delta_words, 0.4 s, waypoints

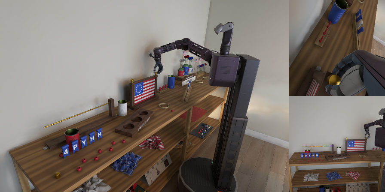R 126 435 1727, -35 91 -24, 74 42 52, 25, tips 14 20 105, 18 56 105, 3 57 105, -10 53 102, -23 55 92. Base. Camera 701, 1 37 93, 100 -3 0

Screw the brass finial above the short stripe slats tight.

R left 2 near 2 ccw 50 open 9t499496499i500505500m500505500r500510500l500509500 B500500500
